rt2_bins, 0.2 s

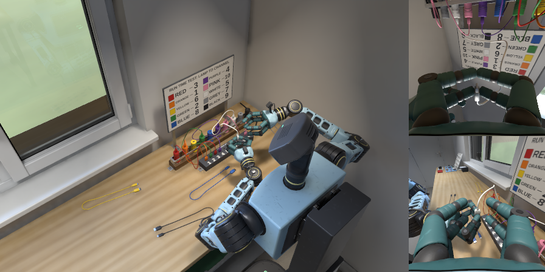R 447 -208 267, 37 90 -22, 93 -38 0, 31, tips 19 -23 131, 19 23 132, -19 24 131, -19 -24 131. L 482 -174 194, 92 -38 9, 39 92 1, 0, tips 19 6 108, 19 -7 108, -19 -10 109, -19 11 109. Base. Camera -286 624 1294, 56 -44 -70, -64 -77 -2

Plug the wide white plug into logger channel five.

0 129 130 127 128 128 128 184 128 128 128 128 128 128 128 128 128 128 128 128 128 128 128 128 128 128 255 128 128 128 128 128 128 128 128 128 128 128 128 128 128 128
